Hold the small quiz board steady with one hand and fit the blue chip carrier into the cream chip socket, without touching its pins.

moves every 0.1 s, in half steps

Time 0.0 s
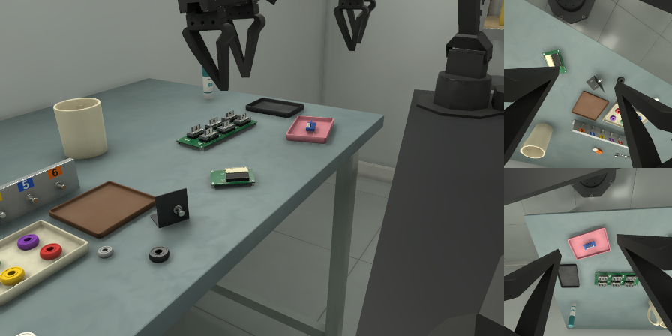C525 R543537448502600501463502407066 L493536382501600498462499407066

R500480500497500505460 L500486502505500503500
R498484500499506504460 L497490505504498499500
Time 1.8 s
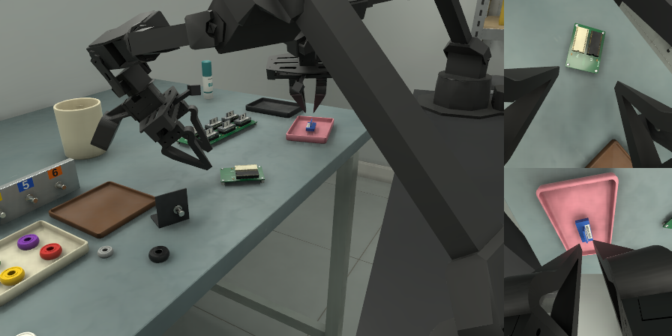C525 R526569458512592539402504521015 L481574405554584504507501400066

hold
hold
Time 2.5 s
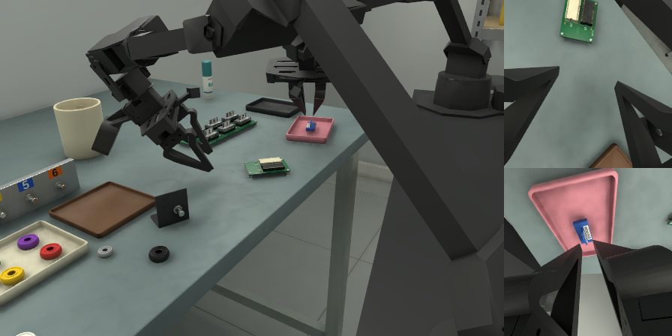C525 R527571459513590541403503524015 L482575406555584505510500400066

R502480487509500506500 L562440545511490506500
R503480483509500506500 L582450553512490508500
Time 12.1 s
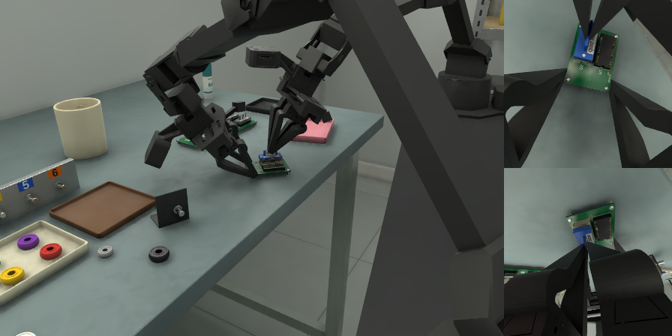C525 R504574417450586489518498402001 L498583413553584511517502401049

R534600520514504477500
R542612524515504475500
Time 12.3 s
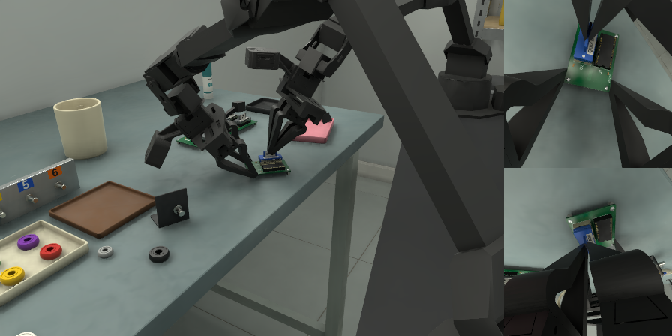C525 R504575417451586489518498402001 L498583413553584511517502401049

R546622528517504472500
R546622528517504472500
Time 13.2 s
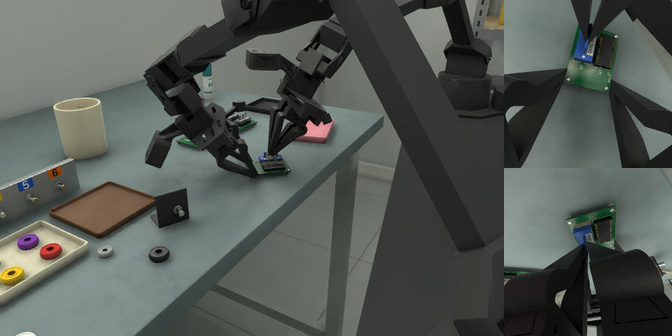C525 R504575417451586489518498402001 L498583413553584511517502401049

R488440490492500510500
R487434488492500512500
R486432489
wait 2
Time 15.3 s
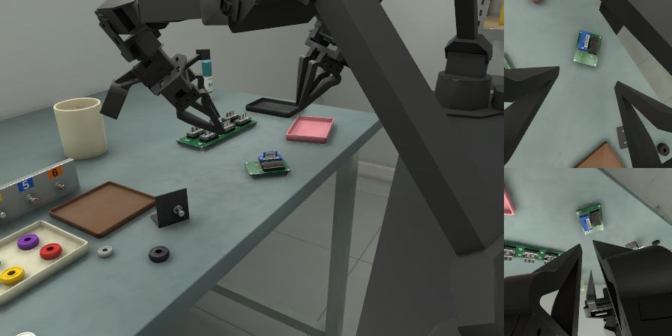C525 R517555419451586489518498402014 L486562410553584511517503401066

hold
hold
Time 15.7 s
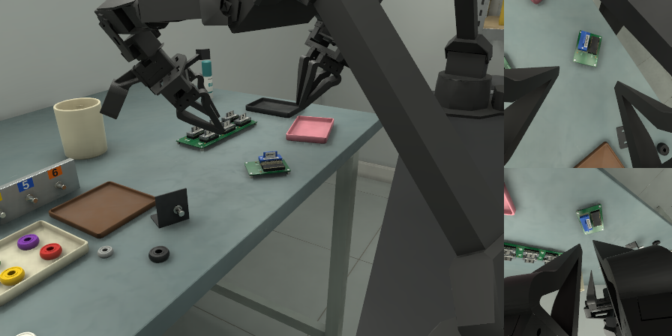C525 R517555420451586489518498402014 L486562410553584511517503401066

hold
hold
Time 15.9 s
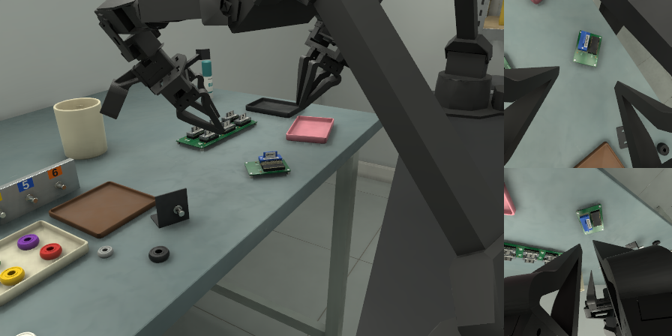C525 R517555420451586489518498402014 L486562410553584511517503401066

hold
hold
hold
R502452498
done
